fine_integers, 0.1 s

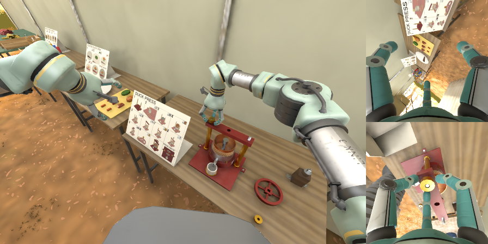R 638 -80 256, 1 0 -100, 16 -99 1, 41, tips 0 -28 146, 25 14 146, -25 14 147. L 509 343 442, 64 18 -74, -71 -22 -67, 130, tips 0 74 147, 63 -36 147, -63 -36 147. Base. Head 6 44. Camera 109 10 737, 72 7 -70, 10 -100 0
63842,-8027,25610,31264,2583,88,4119,0,-2841,14608,2482,1429,14629,-2506,1406,14672,50922,34335,44184,-20052,14964,-5902,13005,0,7356,14700,6304,-3599,14696,-6323,-3632,14697,0,0,0,988,7643

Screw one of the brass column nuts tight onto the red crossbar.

63837,-8018,25674,29303,11234,82,3587,0,-2441,14708,2082,1229,14729,-2006,1206,14672,50907,34335,44192,-20040,14959,-5903,13075,0,7424,14706,6331,-3625,14687,-6349,-3658,14689,-12,-15,-2,976,7644
